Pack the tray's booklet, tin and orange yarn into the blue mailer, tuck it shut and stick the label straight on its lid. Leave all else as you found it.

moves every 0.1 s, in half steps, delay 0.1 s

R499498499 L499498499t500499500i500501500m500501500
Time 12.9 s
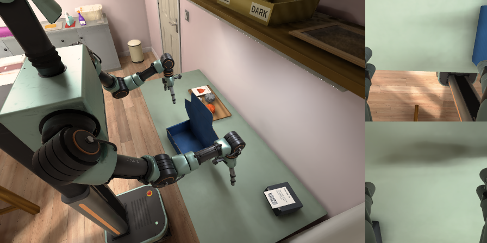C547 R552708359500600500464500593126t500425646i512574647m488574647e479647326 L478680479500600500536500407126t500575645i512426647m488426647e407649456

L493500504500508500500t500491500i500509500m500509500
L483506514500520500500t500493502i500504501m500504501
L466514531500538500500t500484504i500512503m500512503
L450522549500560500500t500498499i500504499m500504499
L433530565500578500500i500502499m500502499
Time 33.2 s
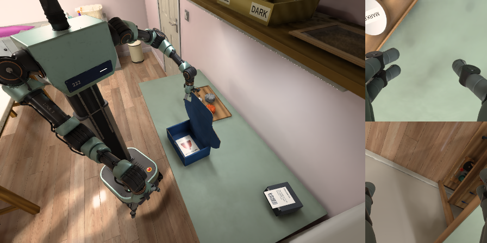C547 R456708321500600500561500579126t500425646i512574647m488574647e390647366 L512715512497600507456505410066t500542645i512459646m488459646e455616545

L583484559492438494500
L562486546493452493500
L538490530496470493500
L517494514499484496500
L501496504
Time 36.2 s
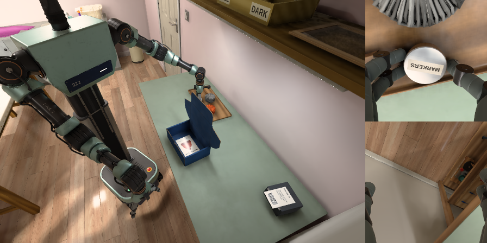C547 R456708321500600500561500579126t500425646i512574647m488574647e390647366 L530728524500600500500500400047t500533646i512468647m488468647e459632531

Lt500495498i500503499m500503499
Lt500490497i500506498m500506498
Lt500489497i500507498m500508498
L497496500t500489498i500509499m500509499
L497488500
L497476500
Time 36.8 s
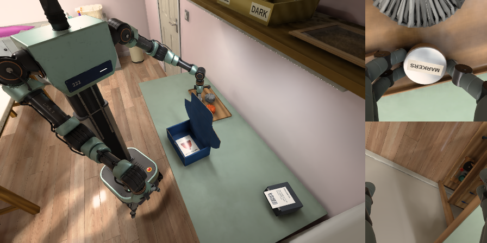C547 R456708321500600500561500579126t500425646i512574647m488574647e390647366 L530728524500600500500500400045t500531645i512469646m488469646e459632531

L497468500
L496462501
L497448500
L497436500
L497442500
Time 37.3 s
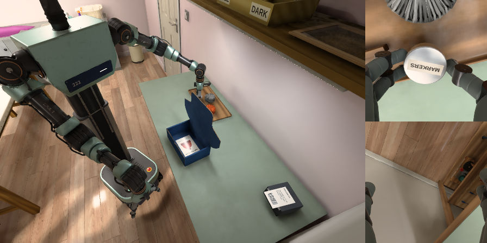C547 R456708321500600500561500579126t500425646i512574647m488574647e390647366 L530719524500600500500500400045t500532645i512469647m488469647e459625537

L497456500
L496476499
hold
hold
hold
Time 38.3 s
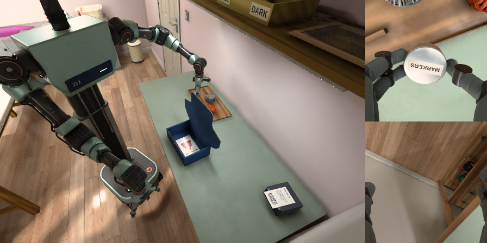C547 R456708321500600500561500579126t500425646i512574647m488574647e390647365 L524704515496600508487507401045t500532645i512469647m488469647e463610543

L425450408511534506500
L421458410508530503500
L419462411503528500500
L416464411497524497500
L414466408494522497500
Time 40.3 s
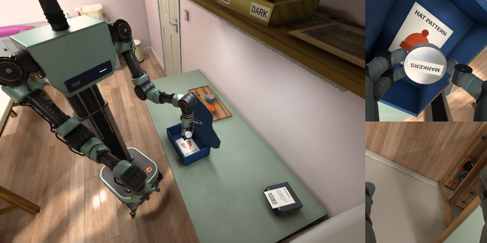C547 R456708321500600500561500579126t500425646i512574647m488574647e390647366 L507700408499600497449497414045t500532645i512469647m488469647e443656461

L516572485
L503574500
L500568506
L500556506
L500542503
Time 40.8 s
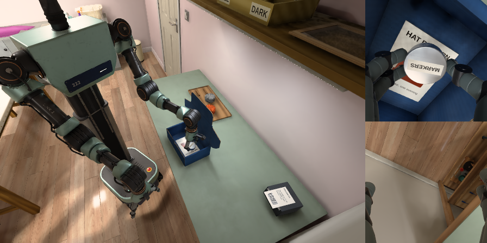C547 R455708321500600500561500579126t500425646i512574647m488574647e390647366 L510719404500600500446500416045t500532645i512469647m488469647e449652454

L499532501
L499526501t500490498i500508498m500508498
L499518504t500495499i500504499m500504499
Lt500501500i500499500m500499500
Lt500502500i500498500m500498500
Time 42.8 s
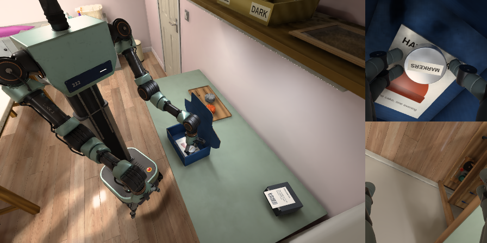C547 R456708321500600500561500579126t500425646i512574647m488574647e390647366 L511727404500600500446500416057t500538645i512464647m488463647e450651454

L497458503
L499432501
L494412503t500504500i500496500m500496500
L486406511497494497500t500513500i500487500m500488500
L473412526494486494500t500520500i500480500m500481500
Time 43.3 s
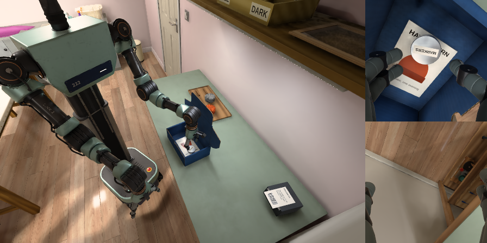C547 R456708321500600500561500579126t500425646i512574647m488574647e390647366 L510711404501600499446499416061t500540645i512462647m488461647e448653455

L455436552490476493500t500516500m500484500
L442462570486470491500
L435480588486466491500
L433490604489468491500
L435500611494472491500
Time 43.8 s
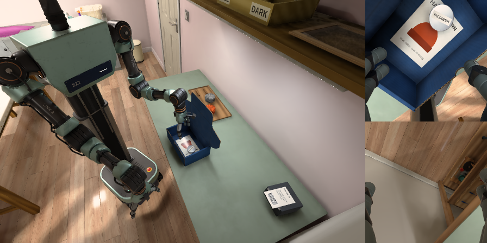C547 R455708321500600500561500579126t500425646i512574647m488574647e390647366 L497698421510599490468493405097t500557646i512444647m488444647e433661471

L440504611497476491500
L445510609503482492500
L449516614506488492500
L457522614510494493500
L464526615514498495500
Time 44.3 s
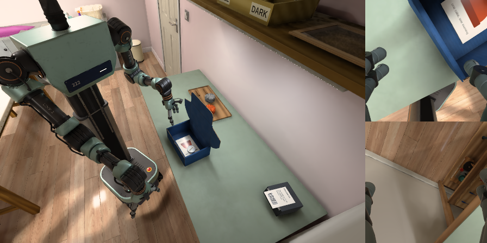C547 R456708321500600500561500579126t500425646i512574647m488574647e390647366 L483701451520598493485496401097t500558646i512443647m488444647e417658507

L484532613516504496500
L507536613517508497500
L538534602518510499500
L567530589518512502500
L592524569514510503500
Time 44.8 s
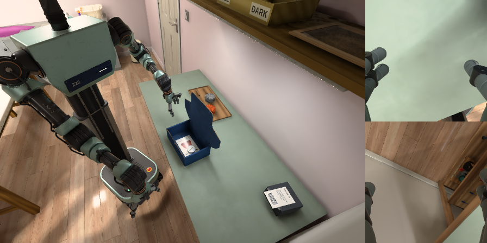C547 R456708321500600500561500579126t500425646i512574647m488574647e390647365 L485710480523597507479511403097t500558646i512443647m488444647e426638539

L607514550507506502500
L614504534501504501500
L620498526499500501500
L620494517494498500500
L621492510489496500500
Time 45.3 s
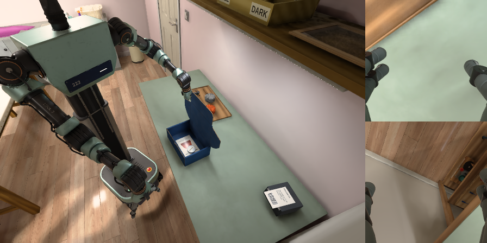C547 R456708321500600500561500579126t500425646i512574647m488574647e390647365 L516713491520598509475514404097t500558646i512443647m488444647e447631539

L616490507486494500500
L613490505484492498500
L592490503486492497500
L564492502490494498500
L534494501494496497500
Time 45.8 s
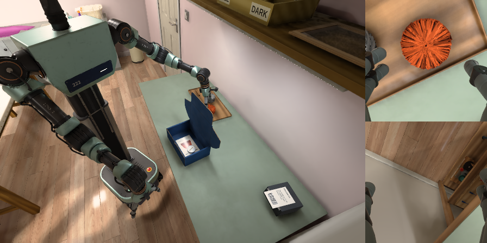C547 R456708321500600500561500579126t500425646i512574647m488574647e390647366 L545711493520598497481501402097t500558646i512443647m488444647e461635526

L510496499
L499496501
hold
L497496500500500500500
L499508499
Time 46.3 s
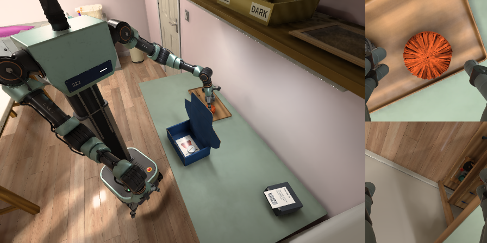C547 R456708321500600500561500579126t500425646i512574647m488574647e390647366 L548711493521598496482500402097t500558646i512443647m488444647e463635523

L499524499
L497536500
L496540499
L496538499
L497534500
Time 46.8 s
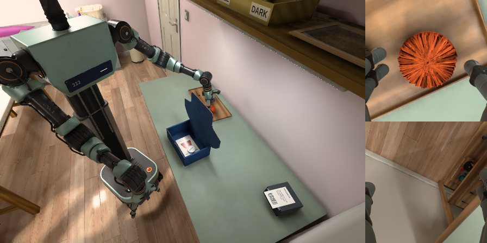C547 R456708321500600500561500579126t500425646i512574647m488574647e390647366 L548720492520598496482499402097t500558646i512443647m488444647e463639519

L497530500
L497526500
L497518500
hold
hold
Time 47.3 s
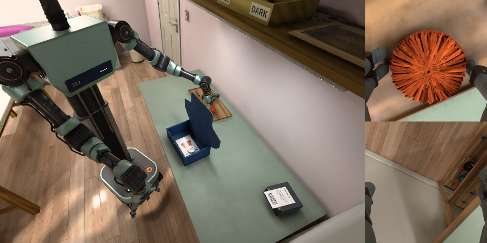C547 R456708321500600500561500579126t500425646i512574647m488574647e390647366 L548727493520598496482500402097t500558646i512443647m488444647e463642513

Lt500498500i500501500
Lt500488500i500509500m500508500
Lt500486500i500512500m500511500
Lt500490500i500512500m500511500
Li500512500m500511500
Lt500498500i500512500m500512500
Lt500496500i500505500m500510500
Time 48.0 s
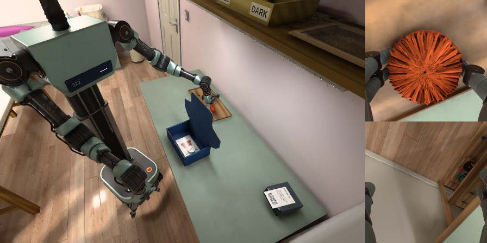C547 R456708321500600500561500579126t500425646i512574647m488574647e390647366 L548727493521598496482500402072t500545646i512456647m488455647e463642513

Lt500494500i500505500m500505500
Lt500496500m500503500
Lt500495500
Lt500495500
Lt500495500
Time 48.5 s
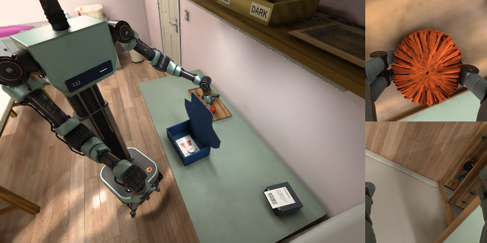C547 R456708321500600500561500579126t500425646i512574647m488574647e390647366 L548727493521598496482500402059t500540646i512464647m488464647e463642513

Li500504499m500504499
Lt500494499i500507499m500507499
Lt500491499i500509499m500509499
L497490500
L497482500t500495499m500506499
L497472500i500504500
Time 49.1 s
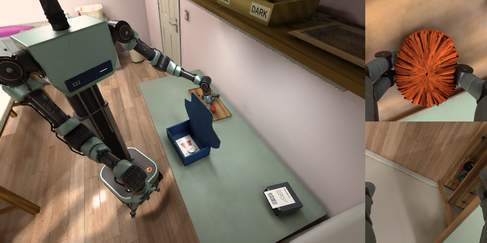C547 R456708321500600500561500579126t500425646i512574647m488574647e390647366 L548726492521598496482500402044t500532645i512471646m488470646e463642514

L497464500m500503500
L497452500t500499500i500502500
L497440500
L497438500
L497450500t500500501m500501500
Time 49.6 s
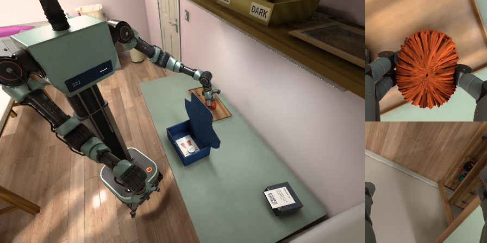C547 R456708321500600500561500579126t500425646i512574647m488574647e390647366 L548716492521598496482500402041t500531645i512473646m488473646e463638520

L496470501
L497484500
hold
Lt500499499
Rt500501500i500499500m500499500 L497498500
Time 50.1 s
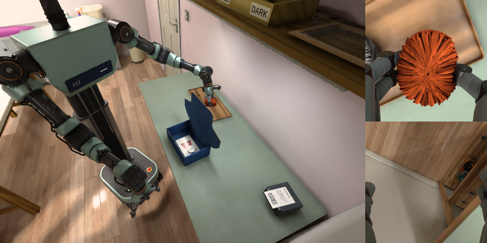C547 R456708321500600500561500579126t500425646i512574647m488574647e390647366 L548709493521598496482500402042t500532646i512473646m488473646e464634524

R492494500503496497500t500509500i500491500m500491500 L487496501504506499500
R482490498509488492500t500512500i500488500m500488500 L469490502507516496500
R465482498514474483500t500511500i500489500m500489500 L438488505514532495500
R446470499520458475500t500508499i500490499m500490499 L404488507521548493500
R435460502522444468500t500507500i500489500m500489500 L381494507523554495500
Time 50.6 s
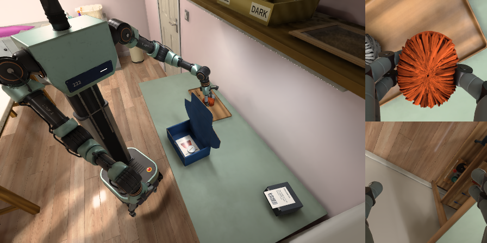C547 R453706321505600506553492585109t500436646i512562647m488562647e385650364 L542708493522597499470506405042t500532645i512473646m488473646e460632530

R428456503520434461500t500506500i500489500m500489500 L371500502521554499500
R431456506516432456500t500506500i500488500m500488500 L370506498520552503500
R440460508512440458500t500507500i500489500m500489500 L371508494518548505500
R453466509508454465500t500508500i500489500m500489500 L374504480513542504500
R467476507505468476500t500508500i500488500m500488500 L379494464506536506500
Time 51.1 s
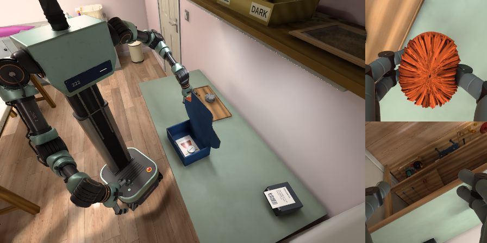C547 R436695323528591530494470595083t500446646i512546647m488546647e359655354 L509709494526596507430523432042t500532645i512473646m488473646e451617547

R480486505502482487500t500509500i500488500m500488500 L396482442499524504500
Rt500509500i500488500m500488500 L418468418490512501500
Rt500509500i500488500m500488500 L448460403482496501500
Rt500510500i500494500m500494500 L472454391477486500500
Rt500512500i500494500m500494500 L496454387476478501500
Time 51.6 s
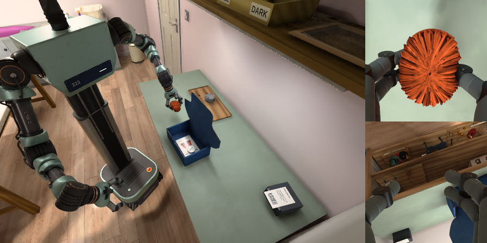C547 R432692324534587537475470592053t500459646i512529647m488529647e351654351 L485703476525597498419519444042t500532645i512473646m488473646e435628546

Rt500512500 L513456384475474502500
Rt500501499 L527462384476474504500
Rt500509498i500491498m500491498 L538472385479474504500
Rt500505500i500499500m500499500 L548490389484474507500
Rt500509498i500495498m500495498 L554510392493476510500
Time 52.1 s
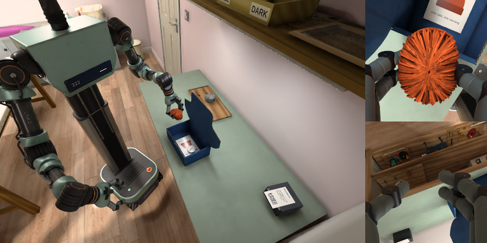C547 R432692324533587537476470592035t500470645i512522647m488522647e351654351 L490693444525595483434504425042t500532645i512473646m488473646e424656513

Rt500515496i500491497m500491497 L551534403501482510500
Rt500500501i500503501m500503501 L545554423510488510500
Rt500496502 L530566454511492509500
L513572482
L500574500
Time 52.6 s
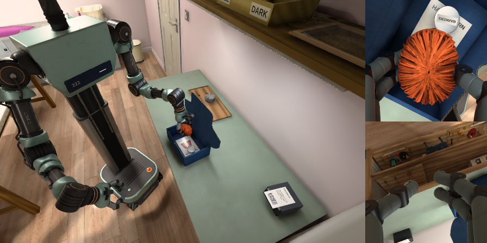C547 R432692323533587537476470592023t500479645i512520646m488520646e351654351 L502704421518598489446500416042t500532645i512473646m488473646e430662476

L497570506
L497556506
L500542503
R500498500 L501532501
L500526503
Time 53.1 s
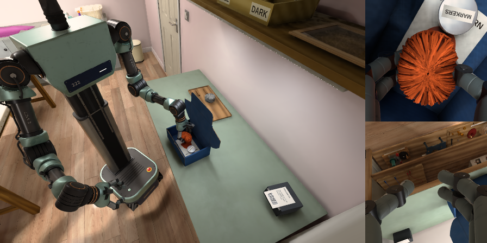C547 R432692324533587537476470592029t500476646i512523647m488523647e351654351 L502721421517598489446500416042t500532645i512473646m488473646e429662476

L499518504t500501501i500498501m500498501
Lt500510501i500488501m500489501
L499500501t500517500i500479500m500480500
Lt500518499i500479499m500479499
Lt500512499i500485499
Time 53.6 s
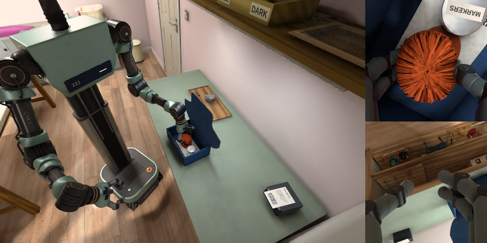C547 R432692324533587537476470592029t500476646i512523647m488523647e351654351 L502725421518598489446500416059t500540646i512464647m488464648e429662476

hold
Lt500502500i500497500
Lm500499500
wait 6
R497496503
hold
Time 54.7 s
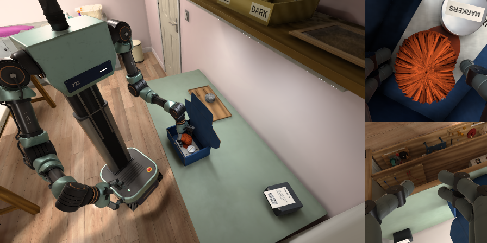C547 R432692324533587537476470592029t500476646i512523647m488523647e351654351 L502725421518598489446500416086t500552645i512449646m488449646e429662476

hold
L499494501
L499478501
L499458501
L499432501
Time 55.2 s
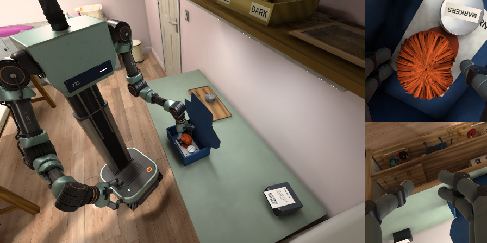C547 R432692324533587537476470592029t500476646i512523647m488523647e351654351 L502722421518598489446500416086t500552645i512449646m488449646e429662476

L499412501500502500500t500495500i500505500m500505500
L497412500500510500500t500487500i500512500m500512500
L493424501501520501500t500488500i500512500m500512500
L486448500501540501500i500512500m500512500
L480468500503562500500t500496500i500512500m500512500
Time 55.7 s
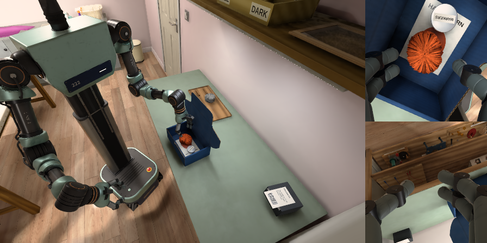C547 R432692324533587537476470592029t500476646i512523647m488523647e351654351 L501702421516598487437501422064t500541645i512460646m488459646e430662476

L475482502504578499500t500494500i500512500m500512500
L475484502503590497500t500489500i500512500m500512500
L474484505501594496500t500488500i500505500m500505500
L476484507500594494500t500489500i500505500m500505500
L479484507499594493500t500495500i500503500m500503500
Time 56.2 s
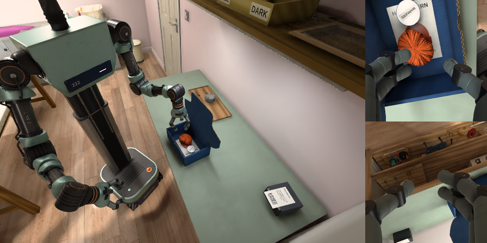C547 R432692324533587537476470592029t500476646i512523647m488523647e351654351 L495697421507598481401504488038t500529646i512474647m488474647e431662480

L479484507497594491500t500499500i500502500m500502500
L480486508494592491500t500496499i500505499m500505499
L480486508493594490500t500498500i500501500m500501500
L480486508490594487500t500495499i500503499m500503499
L480486508487592487500t500501500i500499500m500499500
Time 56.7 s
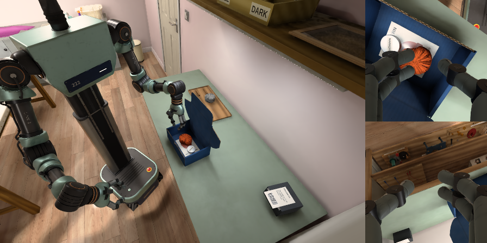C547 R432692324533587537476470592029t500476646i512523647m488523647e351654351 L489693423496597475427514567028t500523645i512478646m488478646e434661486

L479486510487592487500t500501500
L481486510486592486500i500499501m500499501
L481486510482590484500
L480484508480592483500
L480484508479592481500
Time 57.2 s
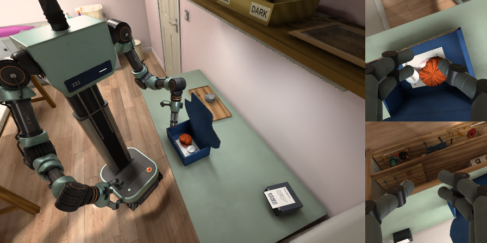C547 R432692324533587537476470592029t500476646i512523647m488523647e351654351 L484690425486594470503531595030t500524645i512477647m488477647e437660493

L480484508479590481500
L480484508476588481500
L480484508473588481500
L480484508471588478500
L481484510471586478500
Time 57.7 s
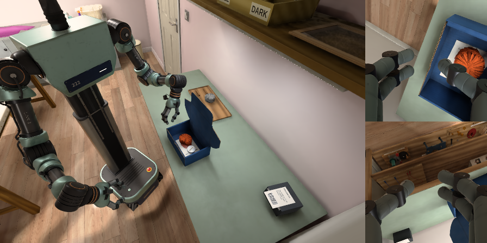C547 R432692324533587537476470592029t500476646i512523647m488523647e351654351 L479686426475590466575541552029t500524645i512477647m488477647e440658500

L481486510472580480500
L483488508475568483500
L486490505479550487500
L490492504486532491500
L496496501493516496500
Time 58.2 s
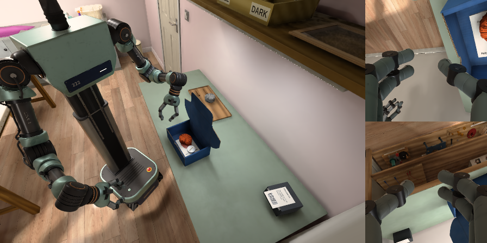C547 R432692324533587537476470592029t500476646i512523647m488523647e351654351 L475683428467587463594531490029t500524645i512477647m488477647e442656505

L499498501
hold
hold
R499494501 L499494501
R499482501e501482499 L499480501e500484497
R499464501e501464499 L499464501e500466497
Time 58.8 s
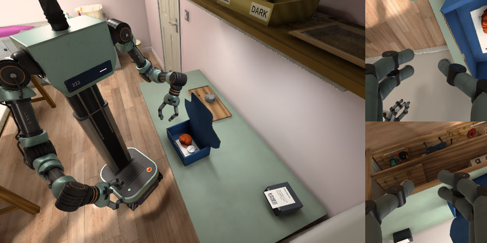C547 R432692324533587537476470592029t500476646i512523647m488523647e351654351 L474682428467587463594530486029t500524645i512477647m488477647e442655506

R499450501e503454497 L499452501e501456499
R497446503e501454496 L497448503e504456499
R499446501e501454496 L499446501e504456499
R499454501e503456497 L499454501e500458497
R499466501e503458500 L499466501e496460496
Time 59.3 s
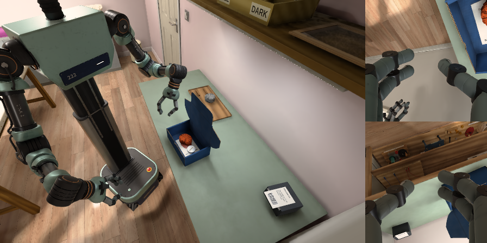C547 R432679324533587537476470592029t500476646i512523647m488523647e351643351 L474670428467587463594530486029t500524645i512477647m488477647e443644506

R499484501e503472503 L499484501e493474496
hold
hold
L499496501
L499496501
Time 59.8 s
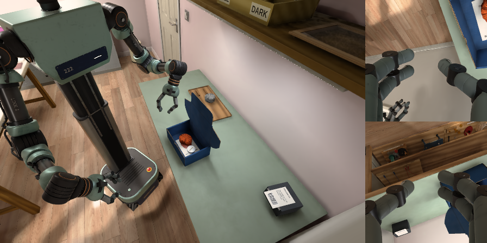C547 R432676324533587537476470592029t500476646i512523647m488523647e351637351 L474666428467587463594530486029t500524645i512477647m488477647e442639506

hold
B501498504
B503494511
B505490519
B507486527
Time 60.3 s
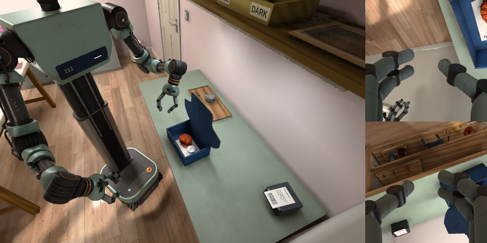C547 R433675324533587537474470592029t500476646i512523647m488523647e352638350 L474666429467586462594530487029t500524645i512477647m488477647e441639506

B509482535
B512478544
B514474551
B516471558
B517468563
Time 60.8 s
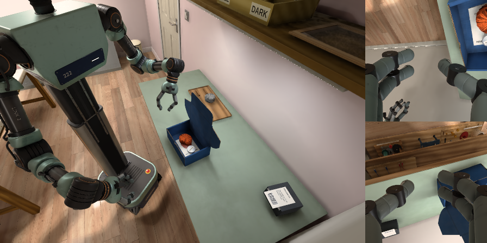C547 R448675322527587541462470588029t500476646i512523647m488523647e364638337 L474666432473586458595530500029t500524645i512477647m488477647e431639504

B519466568
B520463573
B521462576
B523460581
B524459583
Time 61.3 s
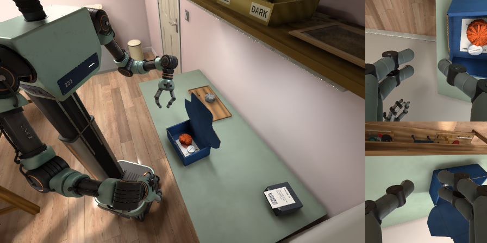C547 R475675325516587547441470575029t500476646i512523647m488523647e390638318 L472666438484587452592530525029t500524645i512477647m488477647e412639496

B523460582
B524458586
B524459583
B523460582
B522461580
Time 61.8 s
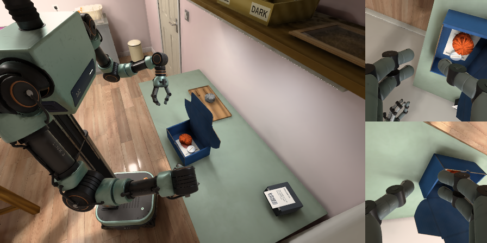C547 R505675338500587550420470553029t500476646i512523647m488523647e427638305 L468666444500587450580530552029t500524645i512477647m488477647e392639481

B521462576
B521462575
B520465570
B518468565
B516470559
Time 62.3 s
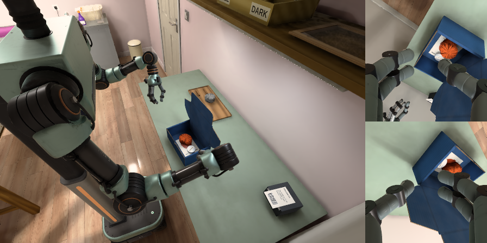C547 R528675357486587548409470528029t500476646i512523647m488523647e462638303 L463666448514587452562530572029t500524645i512477647m488477647e380639463

B514474552
B512478545
B510481538
B508484531
B505489522
